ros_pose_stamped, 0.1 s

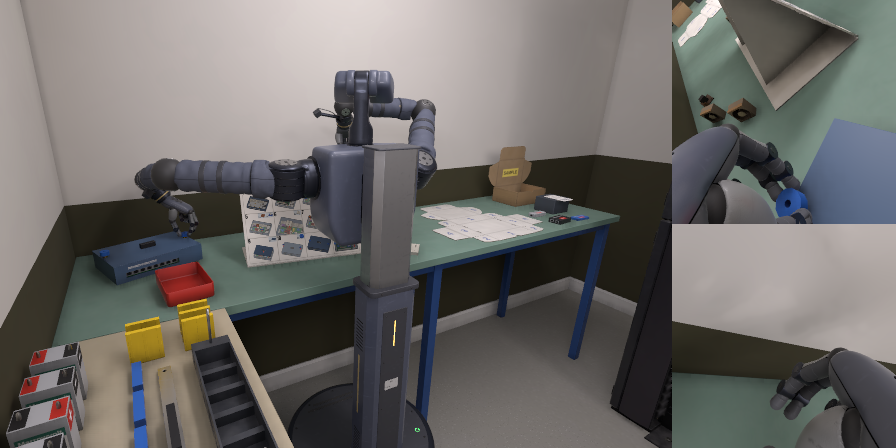R 466 -144 329, 0 0 -100, 86 -50 0, 30, tips 15 24 124, 24 69 125, 6 69 125, -10 40 66, -21 39 60. L 490 479 82, 1 0 -100, 20 98 0, 16, tips 22 -32 124, 24 -63 125, 6 -63 124, -10 -40 61, -21 -40 55. Base. Camera -947 565 547, 86 -42 -31, -44 -90 1
right_pose: {position: {x: 0.4655, y: -0.1440, z: 0.3288}, orientation: {x: 0.867, y: 0.499, z: 0.000, w: 0.000}}
right_gripper: {position: 0.0297}
right_thumb: {thumb_x: 0.0147, thumb_y: 0.0244, thumb_z: 0.1244}
right_index: {index_x: 0.0239, index_y: 0.0691, index_z: 0.1253}
right_middle: {middle_x: 0.0064, middle_y: 0.0690, middle_z: 0.1251}
right_ring: {ring_x: -0.0097, ring_y: 0.0402, ring_z: 0.0660}
right_little: {little_x: -0.0214, little_y: 0.0392, little_z: 0.0597}
left_pose: {position: {x: 0.4900, y: 0.4794, z: 0.0820}, orientation: {x: 0.100, y: 0.995, z: 0.000, w: 0.004}}
left_gripper: {position: 0.0158}
left_thumb: {thumb_x: 0.0215, thumb_y: -0.0320, thumb_z: 0.1240}
left_index: {index_x: 0.0235, index_y: -0.0630, index_z: 0.1254}
left_middle: {middle_x: 0.0057, middle_y: -0.0626, middle_z: 0.1244}
left_ring: {ring_x: -0.0097, ring_y: -0.0399, ring_z: 0.0606}
left_little: {little_x: -0.0213, little_y: -0.0401, little_z: 0.0548}
base: {forward: 0.0000, left: 0.0000, turn_left: 0.000}

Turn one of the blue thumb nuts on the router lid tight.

right_pose: {position: {x: 0.4643, y: -0.1440, z: 0.3293}, orientation: {x: 0.867, y: 0.499, z: 0.001, w: 0.000}}
right_thumb: {thumb_x: 0.0139, thumb_y: 0.0247, thumb_z: 0.1245}
right_ring: {ring_x: -0.0098, ring_y: 0.0404, ring_z: 0.0654}
right_little: {little_x: -0.0212, little_y: 0.0391, little_z: 0.0598}
left_pose: {position: {x: 0.4883, y: 0.4790, z: 0.0820}, orientation: {x: 0.298, y: 0.955, z: 0.000, w: 0.000}}
left_gripper: {position: 0.0000}
left_thumb: {thumb_x: 0.0149, thumb_y: -0.0570, thumb_z: 0.1145}
left_index: {index_x: 0.0217, index_y: -0.0487, index_z: 0.1204}
left_middle: {middle_x: 0.0057, middle_y: -0.0535, middle_z: 0.1207}
left_ring: {ring_x: -0.0097, ring_y: -0.0404, ring_z: 0.0580}
left_little: {little_x: -0.0211, little_y: -0.0405, little_z: 0.0536}
base: {forward: -0.0001, left: 0.0000, turn_left: 0.000}
